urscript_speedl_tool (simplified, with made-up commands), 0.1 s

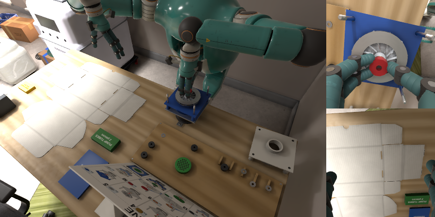R -262 448 709, 0 100 0, 83 0 -56, 126, tips 0 -75 146, 12 74 147, -12 74 147. L 59 522 526, 0 100 0, 42 0 91, 16, tips 0 17 144, 12 -16 146, -12 -17 146. Base. Camera 1406, -5 77 64, 100 7 0

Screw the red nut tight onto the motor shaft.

right: speedl(in_tool([0.000, 0.000, 0.000, 0.00, 0.00, 0.00]), a=5)
right: rq_move(0)
right: set_thumb([0.000, 0.000, 0.000])
right: set_index([0.000, 0.000, 0.000])
right: set_middle([0.000, 0.000, 0.000])
left: speedl(in_tool([-0.004, 0.003, -0.008, 0.00, -0.02, 2.08]), a=5)
left: rq_move(252)
left: set_thumb([0.000, 0.000, 0.000])
left: set_index([0.000, 0.000, 0.000])
left: set_middle([0.000, 0.000, 0.000])
set_base([0.000, 0.000, 0.00])
